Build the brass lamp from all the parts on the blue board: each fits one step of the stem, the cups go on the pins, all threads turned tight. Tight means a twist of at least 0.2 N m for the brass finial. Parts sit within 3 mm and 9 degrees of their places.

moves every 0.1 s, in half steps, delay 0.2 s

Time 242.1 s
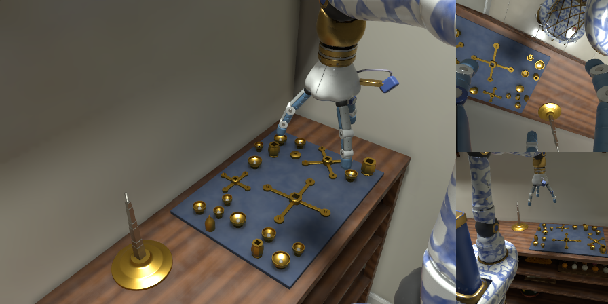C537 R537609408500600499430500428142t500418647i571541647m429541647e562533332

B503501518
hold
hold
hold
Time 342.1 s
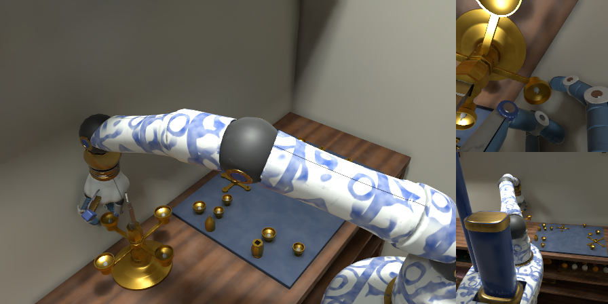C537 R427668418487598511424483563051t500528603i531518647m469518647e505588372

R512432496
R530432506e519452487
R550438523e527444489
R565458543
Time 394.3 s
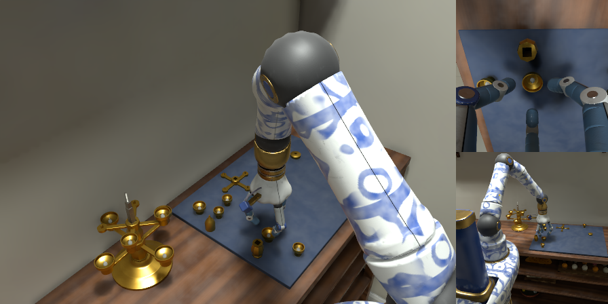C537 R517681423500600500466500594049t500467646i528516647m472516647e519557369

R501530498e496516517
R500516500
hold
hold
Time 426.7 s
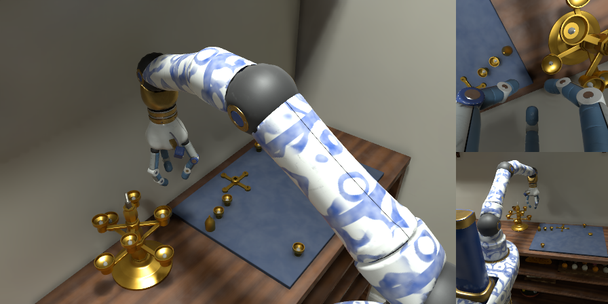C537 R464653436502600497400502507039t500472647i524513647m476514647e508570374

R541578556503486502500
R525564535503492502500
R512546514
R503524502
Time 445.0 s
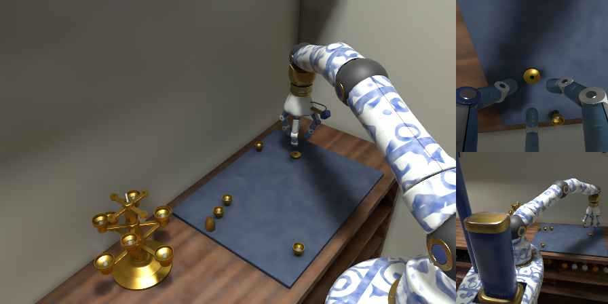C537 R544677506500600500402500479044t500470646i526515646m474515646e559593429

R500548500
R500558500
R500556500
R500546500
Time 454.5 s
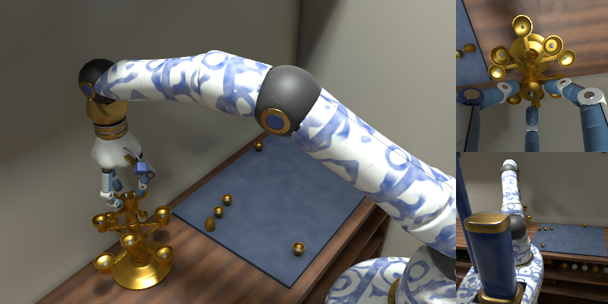C537 R442640408498600499402498479039t500473646i524514646m476514646e517570374

R554512535500496500500
R567550544500494500500
R575572550501492498500
R579582551501492498500
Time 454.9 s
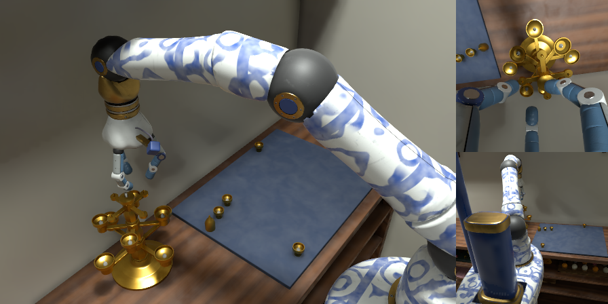C537 R449634412498600499403498478039t500472646i524514646m476514646e522564374

R579584551501490498500
R578586549501490498500
R574588547501490498500
R566586541501492498500
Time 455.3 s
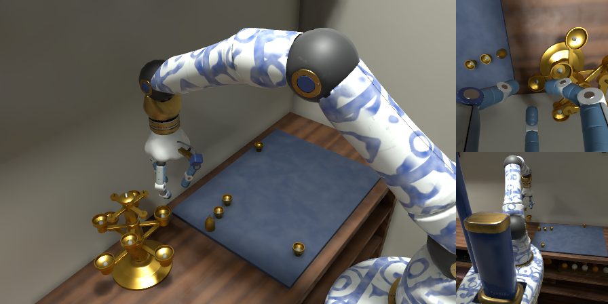C537 R466651423498600499404498472039t500472646i524514646m476514646e528559379

R553582532501494498500
R532566520
R514548508
R506524502
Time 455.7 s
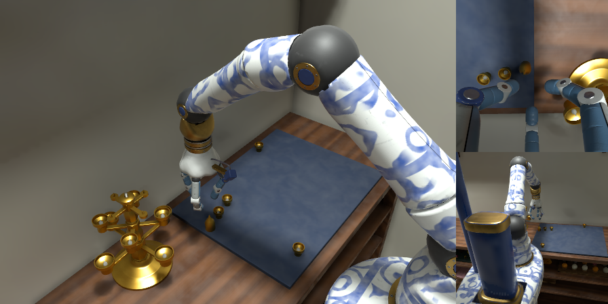C537 R480669432499600500406499466039t500472646i524514646m476514646e530562386

hold
R500500500
hold
hold
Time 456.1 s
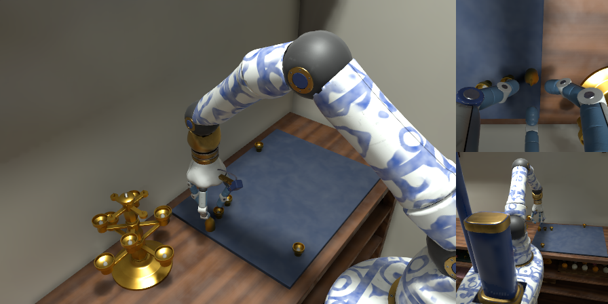C537 R482676433499600500406499466039t500472646i524514646m476514646e529564388

R500498500
hold
R500498500
R500498500
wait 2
R500522500
R500546500500502497500
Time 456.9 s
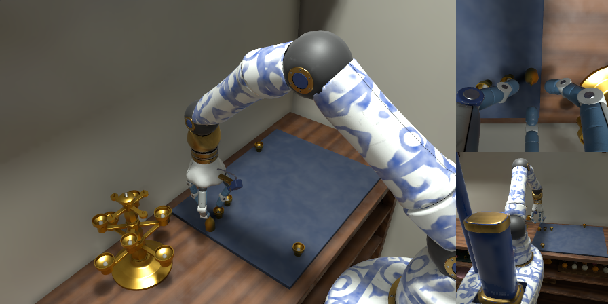C537 R481676433499600500406499466039t500472646i524514646m476514646e529564388

R499558502e475534507
R500556500500500500500
R503546500
R503534500
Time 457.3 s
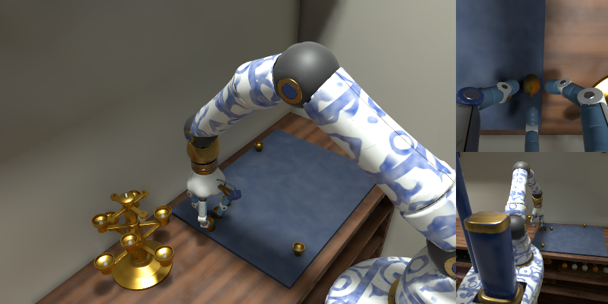C537 R481685433501600499406501466039t500472646i524514646m476514646e525569389

R500518500
hold
hold
hold
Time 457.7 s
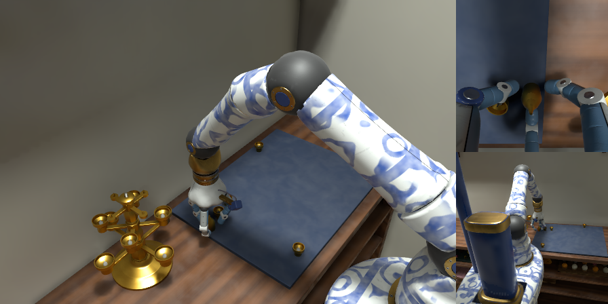C537 R481691433500600500406500466039t500472646i524514646m476514646e523573391

Rt500505500i496498500m504498500
hold
Ri496498500
Rt500505500i496497500m504498500
Ri496497500m504498500
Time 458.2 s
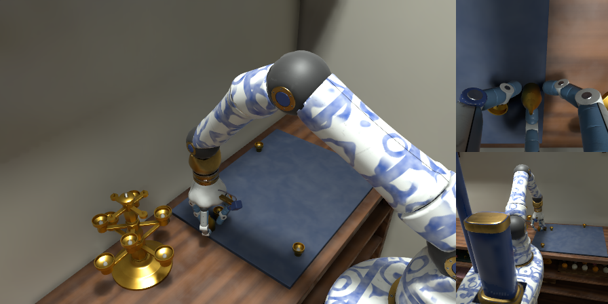C537 R482691433500600500406500466032t500477646i521512646m479512646e523573391

Rt500504500i496498500
Rt500499500i496498500m504498500
Rt500499500i496498500m499500500
Rt500503499i498499499m502498499
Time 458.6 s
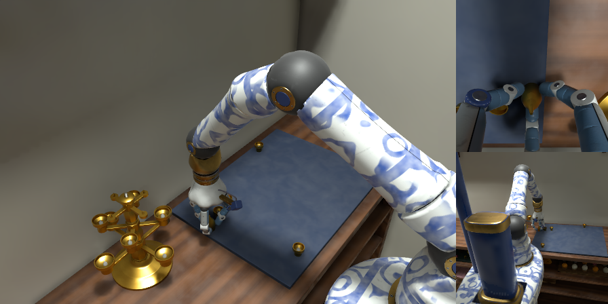C537 R482691433500600500406500466024t500479647i516509647m482510647e523573391

Rt500508497i493496496m508495496
Rt500509497i490495495m511494495
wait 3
R500476500
R500448500
R498418499
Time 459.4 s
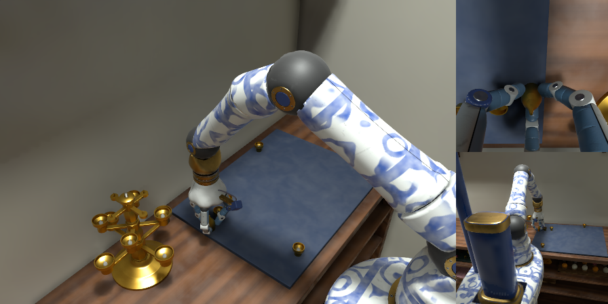C537 R482691433500600500406500466021t500481646i515509646m483510646e523573391

R493396495500498500500
R484384489500482500500t500509496i489494494m512494494
R473386483500460500500t500510495i488493493m513493493
R463402476501438498500i487493493m514492493
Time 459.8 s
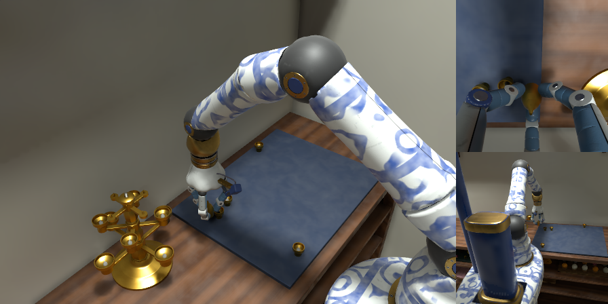C537 R481676433500600500406500466021t500481646i515509646m483510646e528564387

R456418472501422498500
R451434468501414498500e500494490
R449444469500412497500e493502493
R449450469498412499500
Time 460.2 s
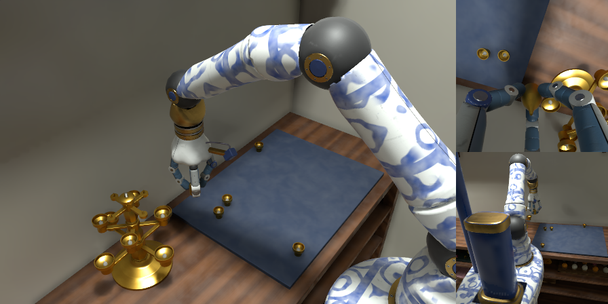C537 R475656429500600501423500437021t500482646i515509646m483510646e533557383

R450454467500414500500
R450454467500414500500
R448452466501414498500
R446450465501414498500
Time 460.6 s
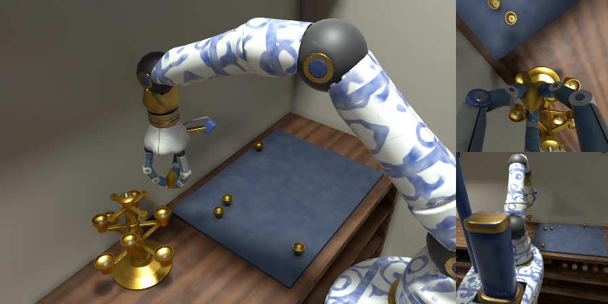C537 R463643421500600501484501401021t500482646i515509646m483510646e531558383

R443450463501416498500
R440456460500428500500
R443470463500444500500
R460494474502468501500
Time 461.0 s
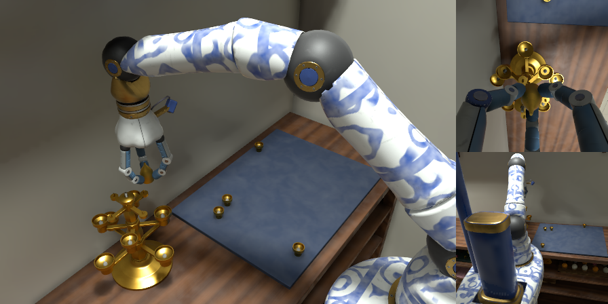C537 R452633414500600502546501411021t500482646i515509646m483510646e526563383

R479516485502488501500
R493516495
hold
hold
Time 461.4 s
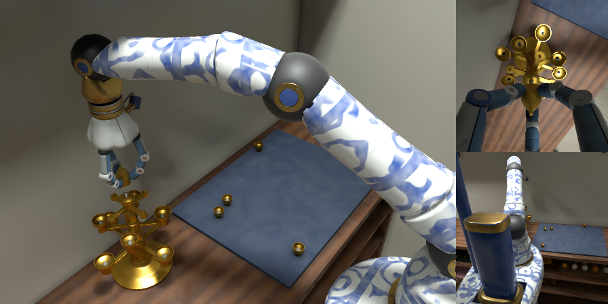C537 R443631408500600502568502427021t500482646i515509646m483510646e520569382

R500498500
hold
R500504500497500500500
R500508500
R502510501497500500500
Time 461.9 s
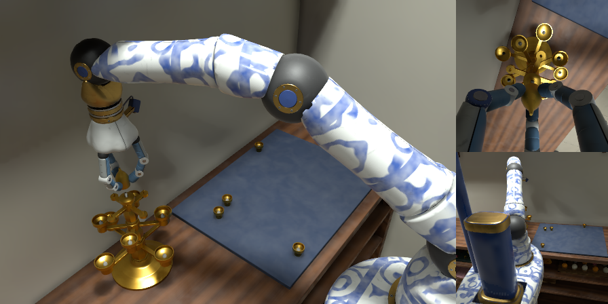C537 R442632408500600502568502427021t500482646i515509646m483510646e520569382

R500510500496500502500
R500510500
R502510501497500500500
R502508501497500500500
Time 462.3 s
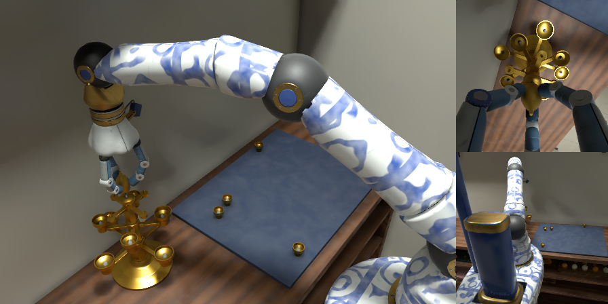C537 R442634408499600500568501427021t500482646i515509646m483510646e520570383

R502508501i487494494m514493493
R500508500
R501508498
R501508498
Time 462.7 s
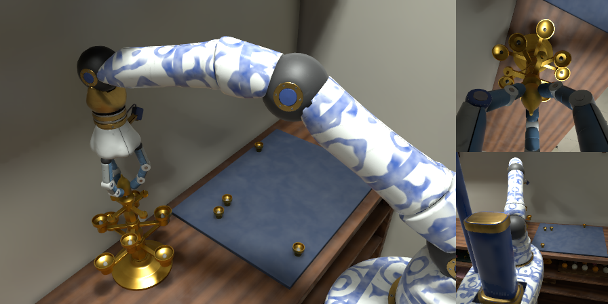C537 R442636408498600498568500427021t500482646i515509646m483510646e520570383

R500506500
hold
hold
hold
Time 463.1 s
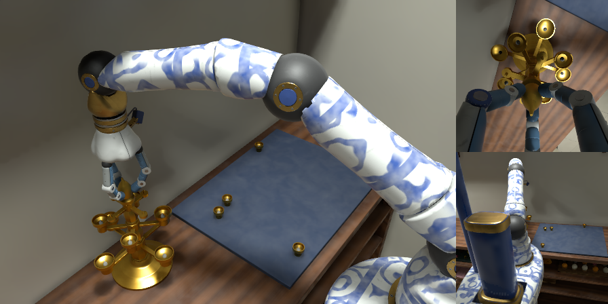C537 R442638408499600498568500427021t500482646i515509646m483511646e520570384

hold
R500500500
R500502500
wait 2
R500502500499546502500t500511495i484493492m516491492
R501500498499592502500m516491491
R501500498499610502500m516490491
R501500498499612502500
R501500498499612502500
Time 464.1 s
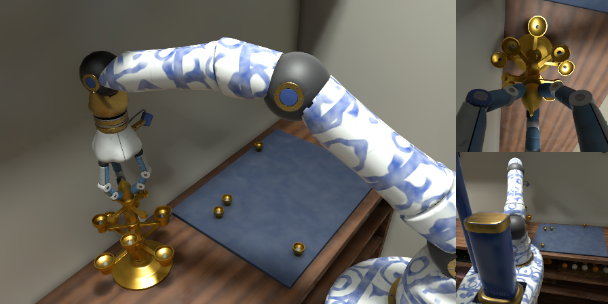C537 R443638408498600499541500409020t500482646i515509646m484511646e521569382

R500500497499612502500
R500500497499612502500e491498471
R500500497500612500500
R498500496500610500500
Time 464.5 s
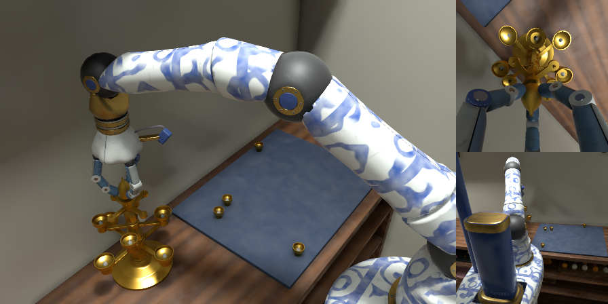C537 R443638408497600500471499404020t500482646i515509646m484510646e520567378

R497500498502610501500
R497500498502612501500
R497500498500612500500
R498500499500612500500
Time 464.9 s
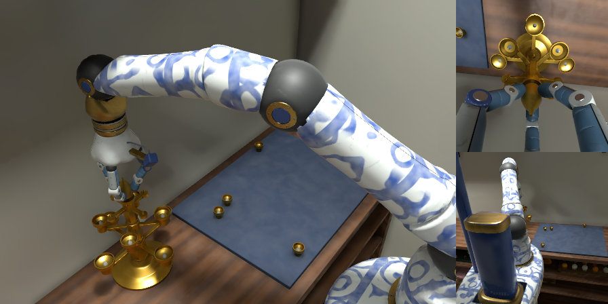C537 R443638407498600503406500465020t500482646i515509646m483510646e518568373

R497500500500612500500
R497500500499612502500
R497500500500612503500
R497500500502612501500
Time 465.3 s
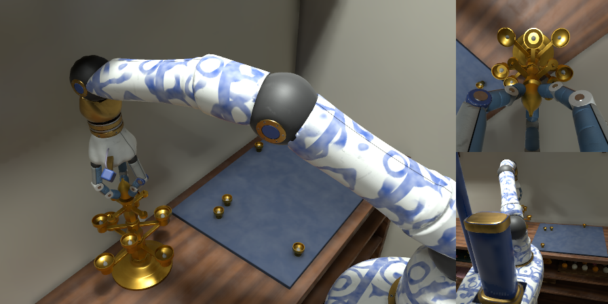C537 R442638407502600503411500545020t500482646i514509646m483510646e514572371

R497500500500610500500
R499500502500610500500
R499500502500612500500
R499500502500612500500
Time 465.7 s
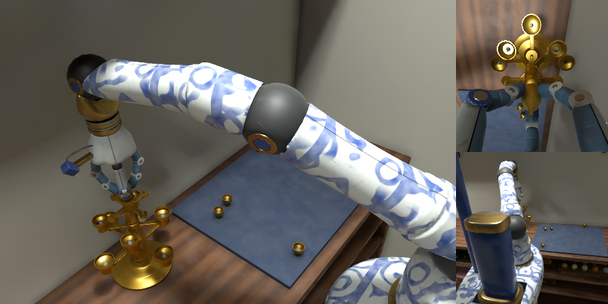C537 R442638408504600501472500596020t500482646i514509646m483510646e512575371

R499500502502612501500
R500500500502612501500
R502500501500612500500
R502500501499612502500i485494492e496500485
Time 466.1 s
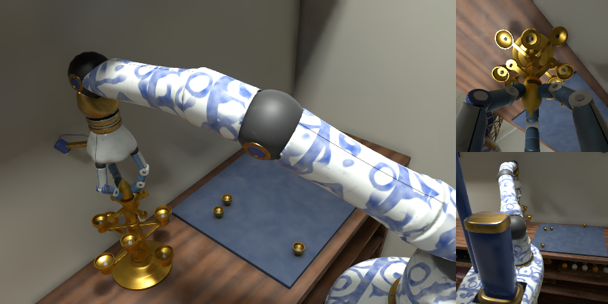C537 R442639408504600498551500586020t500482646i514509646m483510646e511578370

R502500501500612500500
R503500500500612500500
R503500500500604500500
R501500498500566500500
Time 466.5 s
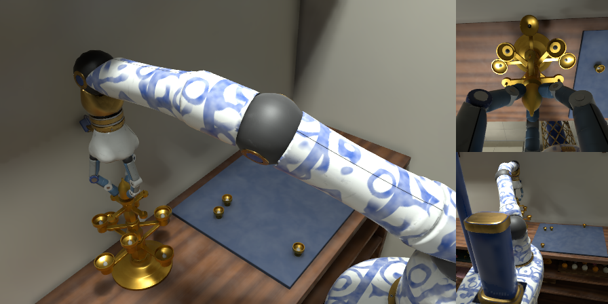C537 R442639408501600496598500521021t500483646i515510646m484511646e510578368

R501500498500524500500
hold
hold
R501500498503508500500t500508496i487496494m513492493
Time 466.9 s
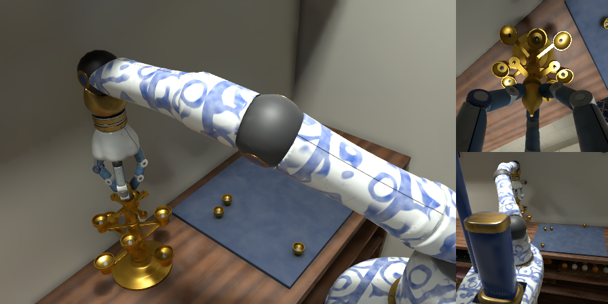C537 R442639408499600496596499472020t500483646i515509646m484511646e510577366

R500500497506510499500t500503499i496498498m505497498
R500498497506466499500t500499500i501500500m499500500
R498500496506414499500t500499500i501501500m499501500
R500500497503388500500t500498500i501501500m498501500
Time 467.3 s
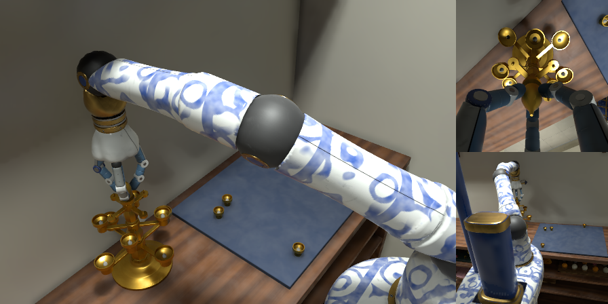C537 R442639408499600498595500468021t500482646i515509646m484511646e510576365

R501500498501384498500t500498500i501500500m498502500
R500498500501382498500t500497500i502500499
R500498500500382500500
R500498500500384500500
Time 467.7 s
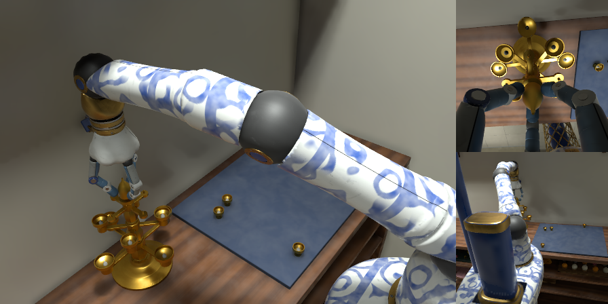C537 R442639408500600500593500538026t500480646i518512647m482512646e512575366

R502500501501384498500i502501500m499500500
R502500501501384498500t500499500
R500500500498384499500t500498500m499500500
R502500501498384499500m499500500e503498510
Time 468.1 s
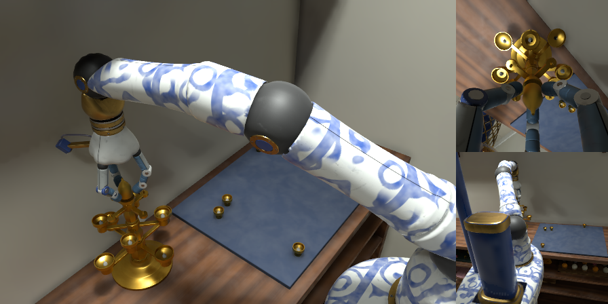C537 R442639408500600501532499595030t500477646i519512646m480513646e513573368

R502500501500384497500i501500500
R501500498501384498500
R502500501500384500500
R502498501498384499500
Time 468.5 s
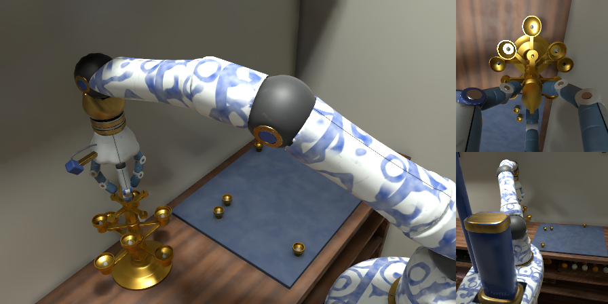C537 R442639408500600500449500586033t500476646i521512646m479513646e514572370

R500498500500384497500
R500500500501384498500
R500500500500384500500
R502500501500384500500
